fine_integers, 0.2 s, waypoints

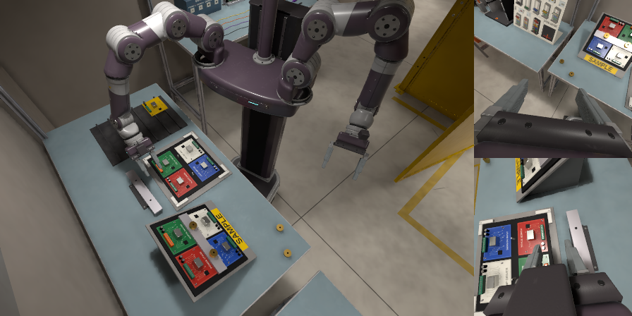R 490 -184 959, 21 59 -78, 94 -33 0, 46. L 213 445 1101, 73 7 -68, 6 -100 -4, 94. Base. Camera 787 373 1835, -49 -28 -83, -52 86 1
49043,-18365,95925,-21583,-15357,-7638,4601,21298,44480,110132,-28233,-586,-12221,9400,0,0,0

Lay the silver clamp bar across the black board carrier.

52773,-20690,95150,-21424,-15524,-7568,4601,21354,44443,110139,-28223,-583,-12220,9400,14,-8,5
